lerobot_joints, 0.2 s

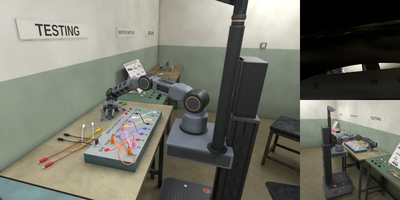R joints 16 73 47 45 101 45, 598 -17 23, -31 80 -51, -93 -36 0, 28. Torso joints 434. Base. Camera 35 958 532, 27 -90 -34, -96 -29 2
{"j1.pos": 15.7, "j2.pos": 73.0, "j3.pos": 47.0, "j4.pos": 44.7, "j5.pos": 101.0, "j6.pos": 44.8, "grip.pos": 30, "t1.pos": 434.0, "forward.pos": 0.0, "left.pos": 0.0, "turn_left.pos": 0.0}

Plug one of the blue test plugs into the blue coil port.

{"j1.pos": 15.7, "j2.pos": 73.1, "j3.pos": 47.0, "j4.pos": 44.7, "j5.pos": 100.9, "j6.pos": 44.8, "grip.pos": 2, "t1.pos": 433.8, "forward.pos": 0.0, "left.pos": 0.0, "turn_left.pos": 0.0}
